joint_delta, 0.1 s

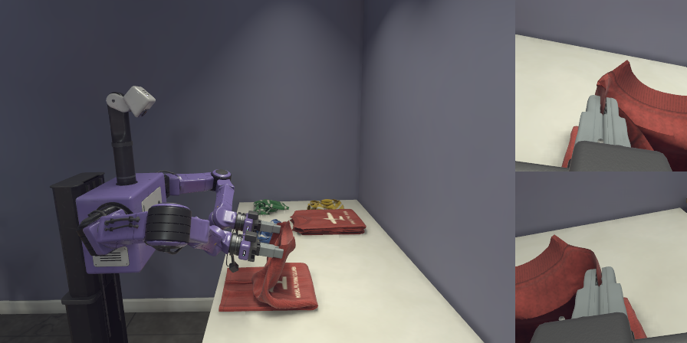R joints 112 38 52 130 -142 -98 148, 551 -117 986, 98 -1 -21, -1 -100 1, 4. L joints 87 40 77 127 -147 -104 132, 553 81 986, 98 0 -21, 0 -100 0, 4. Torso joints 702. Base. Camera 513 -1098 1456, -2 98 -21, 100 1 -3

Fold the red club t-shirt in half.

R544490512423509614425498 L549487520424522595432497 B500500500
